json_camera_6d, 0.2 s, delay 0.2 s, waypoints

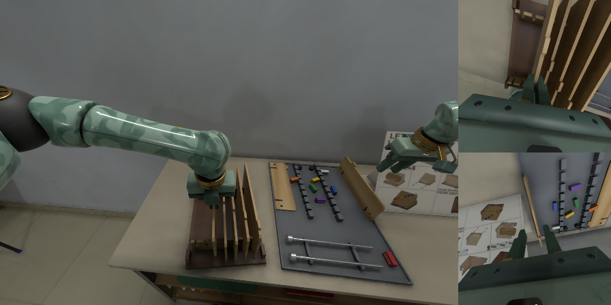R 513 51 512, 1 62 79, -100 -6 5, 34. L -43 147 454, -1 72 69, 100 -3 5, 5. Base. Head 0 39. Camera 1341, 0 -78 -63
{"right": {"position": [0.513, 0.051, 0.512], "rotation": [-0.077, 0.785, -0.614, -0.997, -0.055, 0.055], "gripper": 0.034}, "left": {"position": [-0.043, 0.147, 0.454], "rotation": [-0.056, -0.692, 0.719, 0.998, -0.032, 0.046], "gripper": 0.005}, "base": [0.000, 0.000, 0.000], "head": [0.002, 0.681]}

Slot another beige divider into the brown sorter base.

{"right": {"position": [0.513, 0.051, 0.512], "rotation": [-0.063, 0.790, -0.610, -0.998, -0.047, 0.042], "gripper": 0.034}, "left": {"position": [-0.042, 0.156, 0.460], "rotation": [-0.056, -0.697, 0.715, 0.998, -0.037, 0.041], "gripper": 0.000}, "base": [0.000, 0.000, 0.000], "head": [0.002, 0.681]}
